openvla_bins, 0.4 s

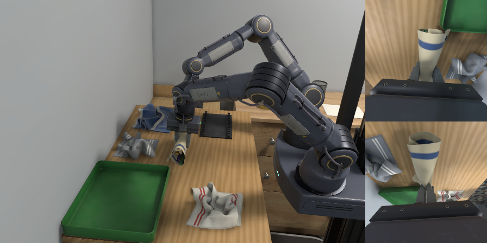R 11 17 1241, -12 99 4, 99 13 -9, 3. L -1 80 1201, -4 77 63, -99 -13 9, 27. Base. Camera 706, 2 -89 -46

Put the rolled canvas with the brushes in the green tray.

128 129 125 128 128 128 0 128 130 125 128 128 128 58 128 193 128
